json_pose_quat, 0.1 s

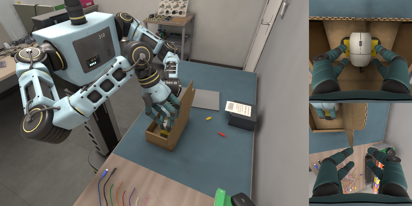R 542 -115 1071, 38 4 -93, 92 10 38, 30, tips 19 -23 131, 19 23 131, -19 24 131, -19 -23 131. L 470 27 859, 0 0 -100, -10 99 0, 59, tips 19 38 131, 19 -38 131, -19 -38 131, -19 38 131. Base. Camera 727 -430 1467, -44 60 -67, 83 55 -6
{"right": {"position": [0.542, -0.115, 1.071], "rotation": [0.129, 0.656, 0.729, 0.143], "gripper": 0.030, "thumb": [0.019, -0.023, 0.131], "index": [0.019, 0.023, 0.131], "middle": [-0.019, 0.024, 0.131], "ring": [-0.019, -0.023, 0.131]}, "left": {"position": [0.470, 0.027, 0.859], "rotation": [0.000, 0.051, -0.999, -0.001], "gripper": 0.059, "thumb": [0.019, 0.038, 0.131], "index": [0.019, -0.038, 0.131], "middle": [-0.019, -0.038, 0.131], "ring": [-0.019, 0.038, 0.131]}, "base": [0.000, 0.000, 0.000]}

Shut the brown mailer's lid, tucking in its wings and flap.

{"right": {"position": [0.542, -0.116, 1.071], "thumb": [0.019, -0.023, 0.132], "middle": [-0.019, 0.023, 0.131]}, "left": {"position": [0.460, 0.036, 0.904], "rotation": [-0.002, 0.051, -0.998, 0.021], "gripper": 0.060}}
